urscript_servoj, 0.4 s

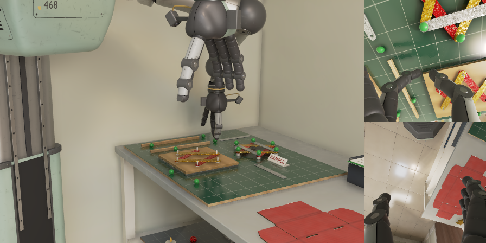R joints 119 11 -113 97 -69 27 85, 513 -20 357, 0 0 -100, 0 100 0, 126, tips 0 -75 145, 23 74 147, 0 74 147, -23 74 147. L joints 72 32 121 101 72 -20 -88, 132 616 71, 0 0 -100, 72 -70 0, 12, tips 0 15 145, 23 -103 129, 0 -14 146, -23 -103 129. Torso joints 881. Base. Camera 948 -688 487, -58 78 -24, 81 59 0
servoj([2.0852, 0.1909, -1.9799, 1.6890, -1.2099, 0.4644, 1.4786]) # right
rq_move(0) # right
set_thumb([0.000, -0.075, 0.145]) # right
set_index([0.023, 0.074, 0.147]) # right
set_middle([0.000, 0.074, 0.147]) # right
set_ring([-0.023, 0.074, 0.147]) # right
servoj([1.2545, 0.5530, 2.1205, 1.7710, 1.2482, -0.3416, -1.5428]) # left
rq_move(231) # left
set_thumb([0.000, 0.015, 0.145]) # left
set_index([0.023, -0.103, 0.129]) # left
set_middle([0.000, -0.014, 0.146]) # left
set_ring([-0.023, -0.103, 0.129]) # left
set_torso([0.881])
set_base([0.000, 0.000, 0.0000])

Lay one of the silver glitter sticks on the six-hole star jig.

servoj([2.0865, 0.1926, -1.9803, 1.6888, -1.2107, 0.4661, 1.4764]) # right
servoj([1.2280, 0.7906, 2.1389, 1.4024, 1.2112, -0.1901, -1.2727]) # left
rq_move(229) # left
set_thumb([0.000, 0.016, 0.145]) # left
set_ring([-0.023, -0.102, 0.130]) # left
set_base([0.000, 0.000, -0.0001])
